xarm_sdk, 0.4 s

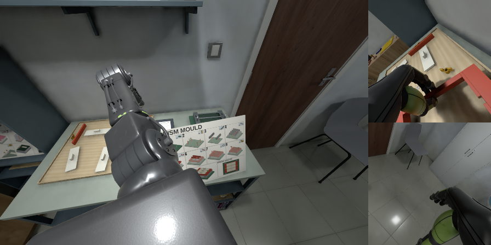R 329 -377 1212, 0 0 -100, 100 1 0, 96, tips 15 -12 123, 21 106 124, 4 106 125, -13 107 122, -28 104 102. L -67 773 849, -9 3 -100, 96 -25 -10, 5, tips 15 -36 124, 25 -55 126, 7 -56 125, -10 -40 60, -21 -39 54. Base. Head 66 43. Camera 53 78 1433, 30 67 -68, 91 -41 0
right.set_servo_cartesian([328.8, -377.1, 1211.6, 179.7, 0.1, 90.5])
right.set_gripper_position(850)
right.move_thumb(15.0, -12.1, 123.1)
right.move_index(21.1, 105.7, 124.2)
right.move_middle(4.0, 106.3, 125.3)
right.move_ring(-12.5, 106.7, 121.6)
right.move_little(-28.1, 104.4, 102.2)
left.set_servo_cartesian([-66.6, 772.8, 848.7, -174.4, 0.0, 75.3])
left.set_gripper_position(43)
left.move_thumb(15.4, -35.7, 124.0)
left.move_index(24.8, -55.4, 125.7)
left.move_middle(7.1, -55.8, 124.8)
left.move_ring(-9.5, -40.0, 59.8)
left.move_little(-20.8, -39.4, 54.2)
base.move(0.0, 0.0, 0.0)
head.move(65.9, 43.1)

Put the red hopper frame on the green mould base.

right.set_servo_cartesian([328.9, -377.9, 1211.2, 179.8, 0.0, 90.5])
right.move_thumb(14.9, -12.0, 123.1)
left.set_servo_cartesian([-51.4, 769.0, 889.6, -166.5, 0.0, 75.2])
left.set_gripper_position(0)
left.move_thumb(17.0, -54.6, 116.6)
left.move_index(21.8, -44.2, 121.4)
left.move_middle(5.5, -47.8, 120.5)
left.move_ring(-10.0, -40.5, 57.2)
left.move_little(-20.7, -40.2, 52.0)
base.move(0.1, 0.0, 0.0)
